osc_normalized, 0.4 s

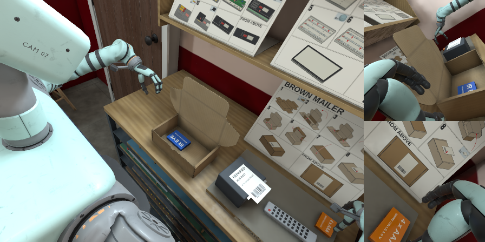R 546 -536 948, -1 1 -100, 100 -6 -1, 73, tips 13 -4 105, 18 81 106, 4 82 105. L 444 212 1018, -7 -47 -88, -41 82 -41, 40, tips 13 -13 104, 18 -65 105, 4 -66 106. Base. Camera 43 -311 1536, 52 45 -72, 71 -70 7

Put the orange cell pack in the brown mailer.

[0.005, -0.011, -0.003, 0.000, 0.000, 0.000, -0.81, 0.000, 0.000, 0.000, 0.000, 0.000, 0.000, 0.000, 0.000, 0.000, -0.002, 0.001, 0.001, 0.000, 0.000, 0.000, 0.00, 0.000, 0.000, 0.000, 0.000, 0.000, 0.000, 0.000, 0.000, 0.000, 0.000, 0.000, 0.000]
